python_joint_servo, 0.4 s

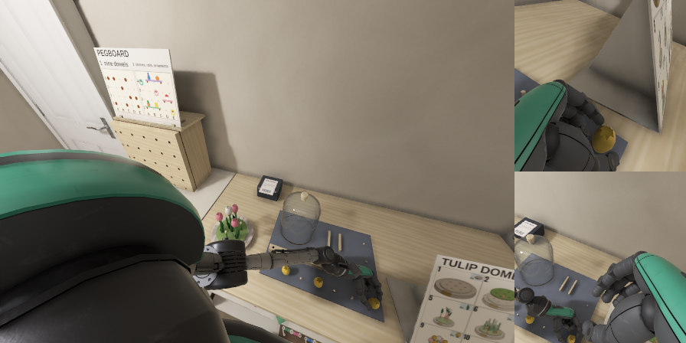R joints 54 65 -34 118 -87 74 -151, 421 -162 480, -18 38 -91, 91 42 -1, 30, tips 15 24 125, 21 69 126, 4 70 125, -12 70 122, -28 72 109. L joints 24 6 -45 52 88 -31 -18, 447 -102 45, -26 -71 -65, -94 34 0, 22, tips 15 -21 125, 15 -73 125, 6 -43 74, -10 -40 66, -22 -39 60. Torso joints 424. Base. Head 42 38. Camera 66 57 716, 58 53 -62, 67 -74 0
right.servo_j([0.938, 1.132, -0.588, 2.061, -1.514, 1.286, -2.630])
right.gripper.move(0.030)
right.move_thumb(0.015, 0.024, 0.125)
right.move_index(0.021, 0.069, 0.126)
right.move_middle(0.004, 0.070, 0.125)
right.move_ring(-0.012, 0.070, 0.122)
right.move_little(-0.028, 0.072, 0.109)
left.servo_j([0.418, 0.099, -0.777, 0.916, 1.533, -0.537, -0.321])
left.gripper.move(0.022)
left.move_thumb(0.015, -0.021, 0.125)
left.move_index(0.015, -0.073, 0.125)
left.move_middle(0.006, -0.043, 0.074)
left.move_ring(-0.010, -0.040, 0.066)
left.move_little(-0.022, -0.039, 0.060)
torso.move(0.424)
base.move(0.000, 0.000, 0.000)
head.move(0.733, 0.665)

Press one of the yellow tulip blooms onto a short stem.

right.servo_j([0.937, 1.132, -0.588, 2.060, -1.513, 1.286, -2.631])
right.move_middle(0.004, 0.069, 0.125)
left.servo_j([0.419, 0.097, -0.781, 0.915, 1.525, -0.531, -0.307])
left.gripper.move(0.017)
left.move_thumb(0.015, -0.026, 0.125)
left.move_index(0.015, -0.069, 0.125)
left.move_little(-0.021, -0.039, 0.059)
